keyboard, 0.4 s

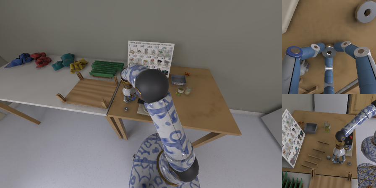R -87 609 445, 0 100 0, -99 0 11, 22, tips 0 -18 145, 16 10 146, -18 10 145. Base. Camera 624, 0 77 63, 100 0 0

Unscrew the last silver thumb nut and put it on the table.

> r1 z5 thumb 1 -15 6 index 20 8 9 middle -22 12 11
